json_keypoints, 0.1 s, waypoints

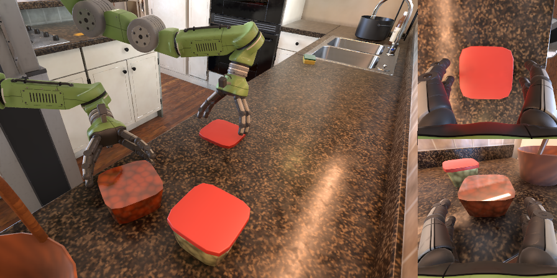R 545 -7 952, 88 -37 -31, -38 -92 1, 126, tips 18 -74 147, 18 74 147, -18 74 147, -18 -74 147. L 621 317 955, 0 -38 -93, -100 -2 0, 126, tips 18 75 145, 18 -74 145, -18 -74 145, -18 74 145. Camera 949 -251 1354, -45 68 -58, 81 58 5
{"right": {"points": [439.6, 36.9, 989.2, 573.0, 60.2, 951.9, 516.8, -74.6, 952.6], "thumb": [18.4, -73.9, 146.6], "index": [18.4, 73.7, 146.7], "middle": [-18.4, 73.7, 146.7], "ring": [-18.4, -73.7, 146.7]}, "left": {"points": [620.1, 362.9, 1066.4, 547.5, 316.4, 955.5, 693.6, 318.6, 955.2], "thumb": [18.4, 75.0, 145.1], "index": [18.4, -74.0, 145.1], "middle": [-18.4, -74.0, 145.0], "ring": [-18.4, 74.0, 145.1]}}

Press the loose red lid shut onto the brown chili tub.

{"right": {"points": [450.5, 31.0, 983.4, 583.7, 55.3, 946.0, 528.2, -79.8, 945.6], "thumb": [18.4, -73.8, 146.7], "index": [18.4, 73.6, 146.7], "middle": [-18.4, 73.6, 146.7], "ring": [-18.4, -73.6, 146.7]}, "left": {"points": [620.9, 358.6, 1055.6, 548.5, 312.1, 944.6, 694.6, 315.2, 944.1], "thumb": [18.4, 72.8, 146.1], "index": [18.4, -69.6, 147.3], "middle": [-18.4, -69.6, 147.3], "ring": [-18.4, 69.5, 147.3]}}
